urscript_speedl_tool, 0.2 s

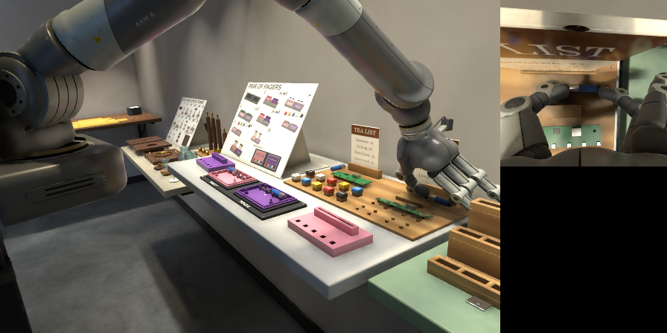R 399 316 710, 40 91 14, 45 -7 -89, 48, tips 0 -37 158, 30 122 159, 0 35 160, -30 122 159. Base. Camera 327, -2 29 96, 100 7 0

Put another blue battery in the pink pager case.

speedl(in_tool([0.000, 0.000, 0.000, 0.00, 0.00, 0.00]), a=5)
rq_move(189)
set_thumb([0.000, 0.023, -0.003])
set_index([0.000, 0.000, 0.000])
set_middle([0.000, -0.027, 0.001])
set_ring([0.000, 0.000, 0.000])
set_base([0.000, 0.000, 0.00])
